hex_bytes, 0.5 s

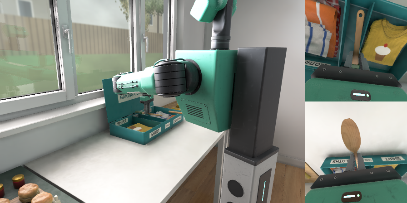R 238 407 1328, -22 97 10, -42 0 -91, 10. L -40 425 1406, 1 100 0, -51 0 -86, 21. Base. Camera 543, 0 24 97, 100 0 0

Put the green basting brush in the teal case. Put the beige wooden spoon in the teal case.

81D73A80982A814877FEF8146F285E8007FB8AEE4F800800800
